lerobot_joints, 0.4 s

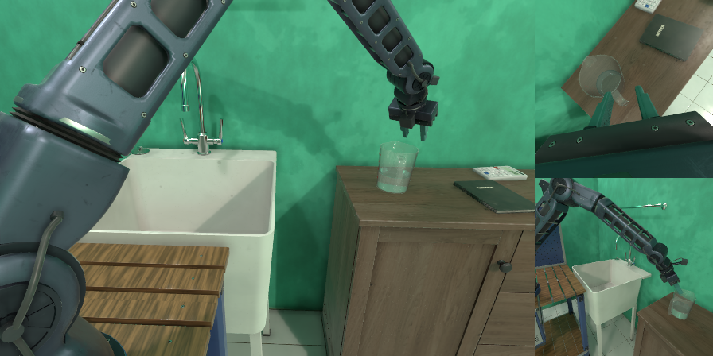R joints -54 40 -14 85 34 21 -32, 806 593 469, 39 47 -79, 76 -65 -1, 40. Camera 413 -301 720, -3 91 -41, 100 4 1
{"j1.pos": -53.5, "j2.pos": 39.8, "j3.pos": -13.8, "j4.pos": 85.4, "j5.pos": 34.1, "j6.pos": 21.0, "j7.pos": -31.8, "grip.pos": 36}

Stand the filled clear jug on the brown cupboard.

{"j1.pos": -55.8, "j2.pos": 37.5, "j3.pos": -15.8, "j4.pos": 89.4, "j5.pos": 34.5, "j6.pos": 16.4, "j7.pos": -29.5, "grip.pos": 36}
